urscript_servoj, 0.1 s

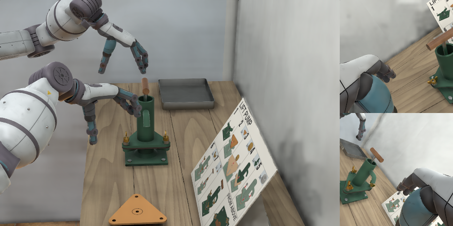R joints 108 67 -56 136 63 -63 36, 645 -154 245, 31 12 -94, 77 54 32, 119, tips 21 -14 152, 30 130 154, 6 130 154. L joints 100 60 -39 125 64 -98 50, 675 280 243, 0 0 -100, -100 0 0, 119, tips 22 14 152, 30 -130 154, 6 -130 154. Torso joints 282. Base. Camera 671 -1567 944, 8 90 -43, 100 -9 1
servoj([1.8934, 1.1633, -0.9779, 2.3737, 1.1027, -1.0955, 0.6284]) # right
rq_move(0) # right
set_thumb([0.021, -0.014, 0.152]) # right
set_index([0.030, 0.130, 0.154]) # right
set_middle([0.006, 0.130, 0.154]) # right
servoj([1.7433, 1.0508, -0.6790, 2.1845, 1.1098, -1.7161, 0.8675]) # left
rq_move(0) # left
set_thumb([0.022, 0.014, 0.152]) # left
set_index([0.030, -0.130, 0.154]) # left
set_middle([0.006, -0.130, 0.154]) # left
set_torso([0.282])
set_base([0.000, 0.000, 0.0000])

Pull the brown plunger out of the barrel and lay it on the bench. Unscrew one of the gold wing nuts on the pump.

servoj([1.9142, 1.1558, -0.9823, 2.3789, 1.1835, -1.1940, 0.6615]) # right
set_middle([0.006, 0.130, 0.155]) # right
